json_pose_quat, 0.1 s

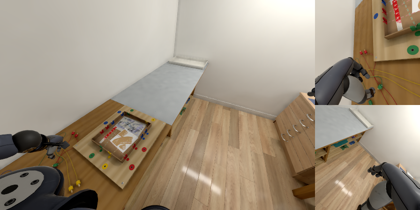R 460 -309 1279, 0 0 -100, 100 0 0, 96, tips 15 -12 123, 21 106 124, 4 106 125, -13 107 122, -28 104 102. L 190 595 918, -34 23 -91, -85 -49 19, 14, tips 15 -27 124, 15 -68 126, 7 -44 75, -10 -40 66, -22 -39 59. Base. Head 20 40. Camera 130 29 1445, 72 26 -64, 34 -94 0
{"right": {"position": [0.460, -0.309, 1.279], "rotation": [0.000, -0.707, -0.707, 0.000], "gripper": 0.096, "thumb": [0.015, -0.012, 0.123], "index": [0.021, 0.106, 0.124], "middle": [0.004, 0.106, 0.125], "ring": [-0.013, 0.107, 0.122], "little": [-0.028, 0.104, 0.102]}, "left": {"position": [0.190, 0.595, 0.918], "rotation": [0.010, -0.837, 0.507, 0.207], "gripper": 0.014, "thumb": [0.015, -0.027, 0.124], "index": [0.015, -0.068, 0.126], "middle": [0.007, -0.044, 0.075], "ring": [-0.010, -0.040, 0.066], "little": [-0.022, -0.039, 0.059]}, "base": [0.000, 0.000, 0.000], "head": [0.347, 0.698]}

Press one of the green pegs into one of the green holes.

{"left": {"position": [0.177, 0.613, 0.897], "rotation": [0.075, -0.824, 0.504, 0.249], "thumb": [0.015, -0.026, 0.124], "index": [0.015, -0.067, 0.126], "little": [-0.021, -0.039, 0.059]}}
